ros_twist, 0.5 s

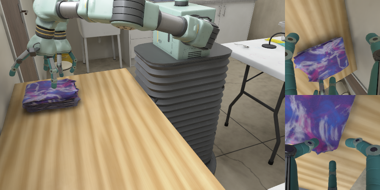R 580 -79 102, 7 8 -99, -23 -97 -9, 63, tips 0 -41 146, 34 20 147, -34 20 147. L 668 105 174, 34 -6 -94, 93 18 32, 142, tips 0 82 146, 71 -41 147, -71 -41 146. Base. Camera 582 949 509, -31 -82 -49, -93 36 0

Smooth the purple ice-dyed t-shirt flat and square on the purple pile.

right_twist: {linear: {x: 0.004, y: 0.009, z: -0.028}, angular: {x: -0.01, y: 0.01, z: 0.26}}
right_gripper: {position: 0.066}
right_thumb: {thumb_x: 0.000, thumb_y: 0.000, thumb_z: 0.000}
right_index: {index_x: 0.000, index_y: 0.000, index_z: 0.000}
right_middle: {middle_x: 0.000, middle_y: 0.000, middle_z: 0.000}
left_twist: {linear: {x: 0.000, y: 0.000, z: 0.000}, angular: {x: 0.00, y: 0.00, z: 0.00}}
left_gripper: {position: 0.142}
left_thumb: {thumb_x: 0.000, thumb_y: 0.000, thumb_z: 0.000}
left_index: {index_x: 0.000, index_y: 0.000, index_z: 0.000}
left_middle: {middle_x: 0.000, middle_y: 0.000, middle_z: 0.000}
cmd_vel: {linear: {x: 0.000, y: 0.000}, angular: {z: 0.000}}
